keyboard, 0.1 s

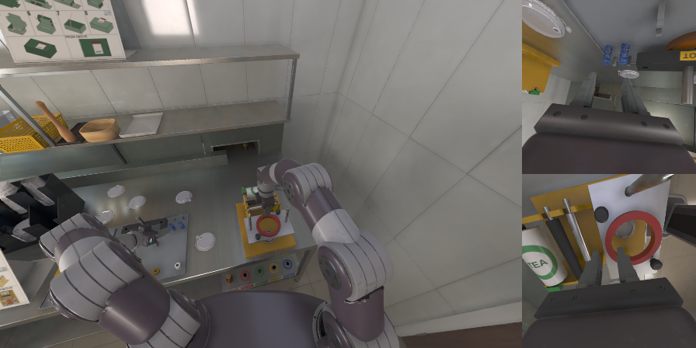R 23 675 465, 0 100 0, 24 0 -97, 30. L -463 754 409, 25 67 70, -95 4 30, 46. Base. Camera 882, 0 69 72, 100 0 0

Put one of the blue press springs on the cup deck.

L> a6 f5 w2
